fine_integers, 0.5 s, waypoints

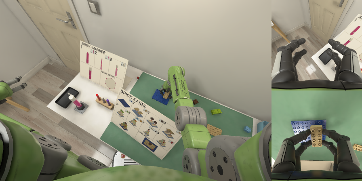R 535 -232 64, 0 0 -100, -52 -86 1, 26, tips 18 -21 146, 18 20 145, -18 21 145, -18 -21 145. L 436 621 356, 77 28 -57, 34 -94 0, 62, tips 18 39 147, 18 -39 147, -18 -39 147, -18 39 147. Base. Head 0 60. Camera 99 1 873, 50 0 -87, 0 -100 0
53505,-23185,6381,30218,-8397,-28,2557,1842,-2108,14563,1842,2048,14528,-1842,2082,14545,-1842,-2067,14549,43584,62083,35621,-26119,-4562,-13581,6171,1842,3907,14685,1842,-3864,14686,-1842,-3863,14686,-1842,3861,14685,0,0,0,12,10472

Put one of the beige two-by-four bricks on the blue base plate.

56049,-18153,4601,30360,-8249,69,1020,1842,-404,13867,1842,-505,13430,-1842,-522,13443,-1842,487,13450,43584,62140,35589,-26116,-4548,-13590,6194,1842,3956,14650,1842,-3883,14689,-1842,-3884,14689,-1842,3883,14688,7,12,2,15,10472
